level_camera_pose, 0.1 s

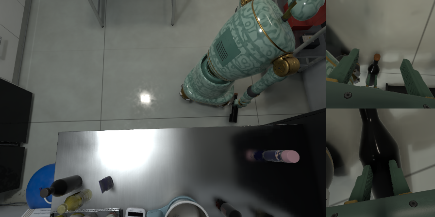R 727 1766 451, 0 100 0, 98 0 -20, 28. L 790 1579 848, -7 93 -37, 98 -1 -21, 70. Base. Camera 1849, 0 97 23, 100 0 0
R682942363500600500598500480028 L698895462493593463598499479070 B500500500

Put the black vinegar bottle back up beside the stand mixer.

R682942363500600500598500480069 L697895462494593463598498479066
